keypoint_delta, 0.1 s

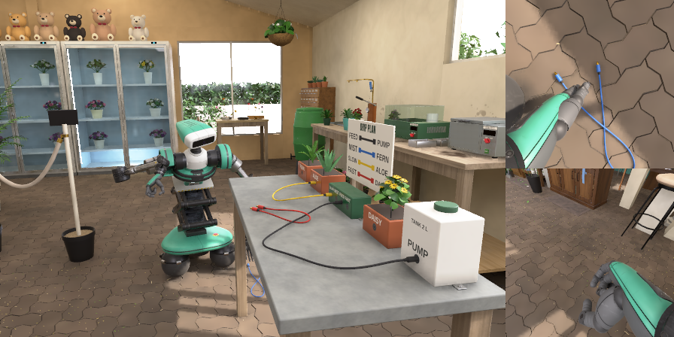R -566 576 1965, 34 89 -31, -88 18 -44, 13, tips 17 27 107, 17 67 108, 6 43 75, -10 40 66, -21 39 60. L -13 1175 2395, 28 64 -72, -3 -74 -67, 29, tips 55 -104 74, 27 -144 97, 4 -153 102, -18 -145 98, -40 -123 85. Base. Camera 1324, 0 21 98, 100 2 0

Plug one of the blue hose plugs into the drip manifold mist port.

R500496504504500501496501497t500500500i500500500m499501500r500500501l500500500 L499499501500499498500500498t500500500i500501500m500500500r500500500l500500500 B469512500
